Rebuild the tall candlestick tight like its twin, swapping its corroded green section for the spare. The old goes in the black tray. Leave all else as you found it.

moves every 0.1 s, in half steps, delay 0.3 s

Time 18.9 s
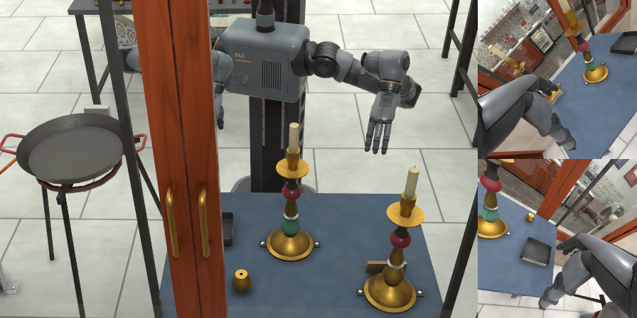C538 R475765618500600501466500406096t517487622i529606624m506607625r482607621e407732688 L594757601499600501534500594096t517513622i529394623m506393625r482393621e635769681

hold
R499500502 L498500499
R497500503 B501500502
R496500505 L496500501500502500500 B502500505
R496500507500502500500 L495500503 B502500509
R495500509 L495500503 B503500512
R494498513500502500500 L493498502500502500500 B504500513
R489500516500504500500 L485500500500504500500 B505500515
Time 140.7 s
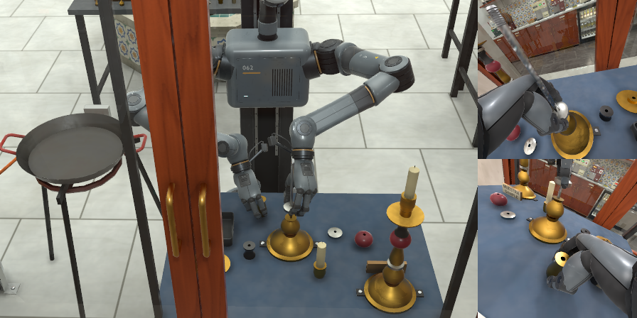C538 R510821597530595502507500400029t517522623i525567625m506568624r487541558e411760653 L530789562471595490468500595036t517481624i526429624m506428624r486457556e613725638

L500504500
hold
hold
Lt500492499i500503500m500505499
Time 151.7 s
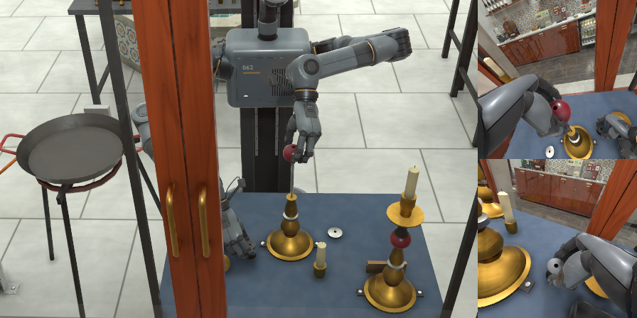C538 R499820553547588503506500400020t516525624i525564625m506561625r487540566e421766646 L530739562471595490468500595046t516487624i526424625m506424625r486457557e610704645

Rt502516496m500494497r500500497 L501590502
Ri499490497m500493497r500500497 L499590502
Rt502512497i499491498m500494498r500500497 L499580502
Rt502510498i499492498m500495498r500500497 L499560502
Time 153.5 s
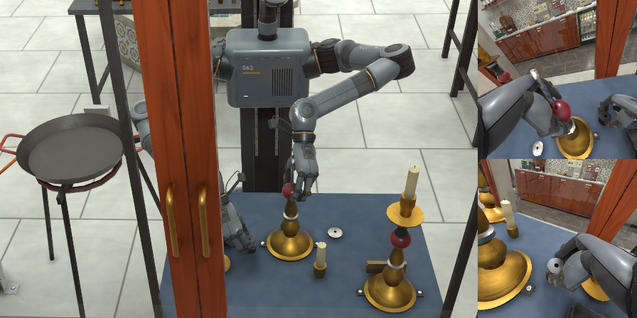C538 R499813553547588503506500400017t516528623i525563625m506560624r487542557e420762646 L530772562471595490468500595050t517489624i526423625m506423625r486457557e613716641

R516398517502516501500 L562464522500502500500t500510500i501487500m500487500r500503507
R516400517502518501500t503515496 L565488521501506496500t500505500r500502507
R518400518500518500500 L561522518500512492500
R516402515500518500500 L549562512502518486500r500500503e528514525
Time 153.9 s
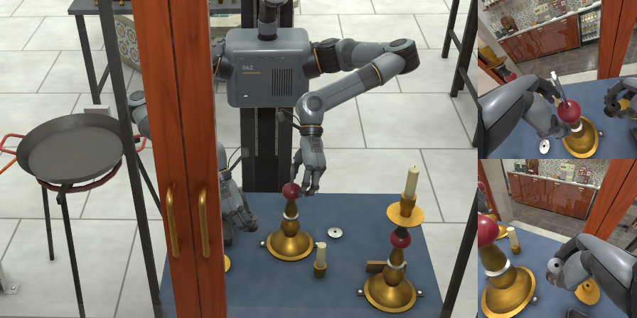C538 R501791555547588499498499400017t516528623i525562625m506560624r486543556e417752645 L537767564471595490468500595063t517495624i527415625m506415625r487458559e618714646

R518402516500518500500 L537588509503520484500e516520509
R516400517500518500500 L531600507503522484500e514528502
R518400518502518501500 L531602509501524484500e511530499
R522402517502518501500 L531600509501524482500
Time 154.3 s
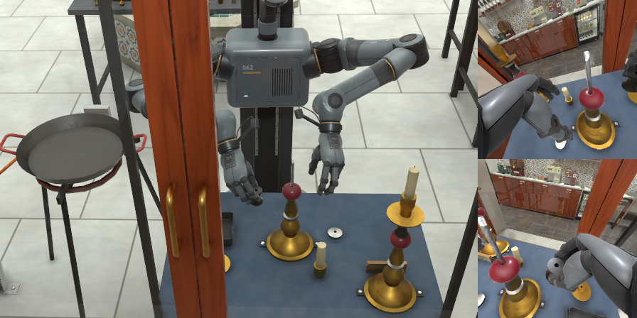C538 R505769558546588492484500401017t516528623i525562625m506560624r486543557e418741643 L550771568476597493476501597076t517500624i528407625m506407625r487460566e627716654

R526404518500516500500 L531602507503522482500
R537420517500512500500 L531600507503522484500
R547442516500510500500 L527592508500522485500
R549464512 L523572507501516490500
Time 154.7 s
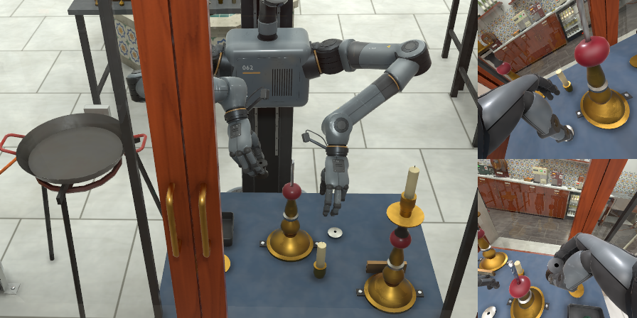C538 R509748561545588486471500404017t516528623i525562625m506560624r486543557e423730641 L557793570488599497494502600076t517500624i528407625m506407625r487460567e629722654

R539480509 L515548504500510492500e498514493
R519492506 L506522502e495500494
R504498501 Le497498497
hold
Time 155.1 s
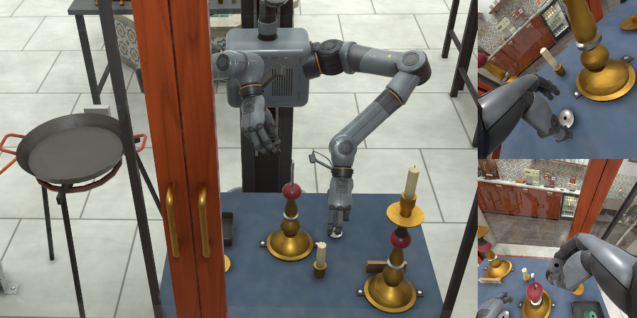C538 R518734564544588483464500407017t516528623i525562625m506560624r486543557e432722637 L563813572498600500509500600076t517500624i528407625m506407625r487460567e630729652

hold
L502500501
hold
hold
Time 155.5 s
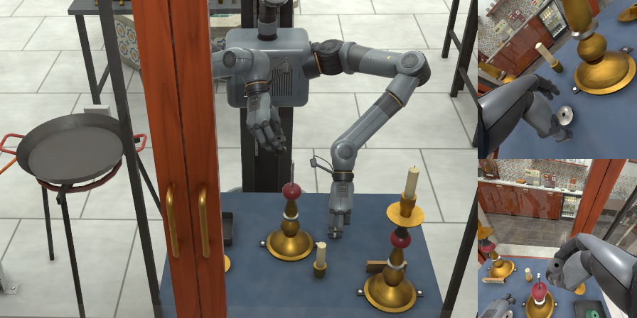C538 R520733565544588483464500407017t516528623i525562625m506560624r486543557e434721637 L564815572500600500511500599076t517500624i528407625m506407625r487460567e629729652

hold
R514500496501500502500
R528500491501500504500
R539502488500500506500
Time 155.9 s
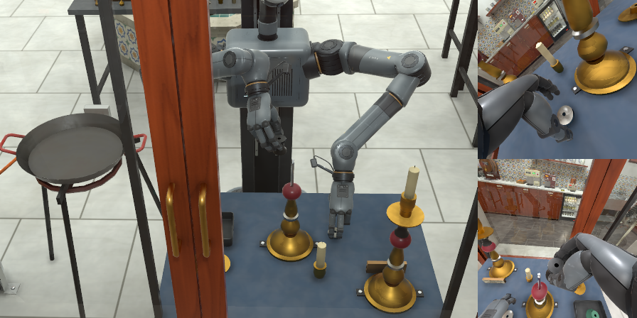C538 R520734565544588483464500407017t516528623i525562625m506560624r486543557e434721637 L564815572500600500511500599076t517500624i528407625m506407625r487460567e629729652

R541506487502500507500
R530510490501500504500
R514518496
R502520499499500502500
